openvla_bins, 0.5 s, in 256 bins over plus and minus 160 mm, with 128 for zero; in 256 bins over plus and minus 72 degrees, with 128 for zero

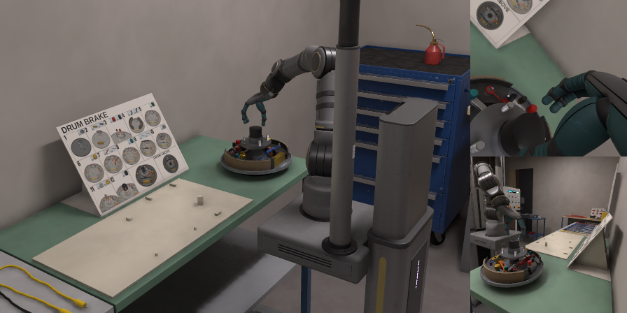R 68 -122 1998, 4 92 40, -84 -18 50, 54, tips 12 6 105, 20 73 106, 5 72 105. Base. Camera 1689, -3 -92 -38

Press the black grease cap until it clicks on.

128 128 128 128 128 128 147 165 166 114 130 158 116 128 155 125 128 128 128
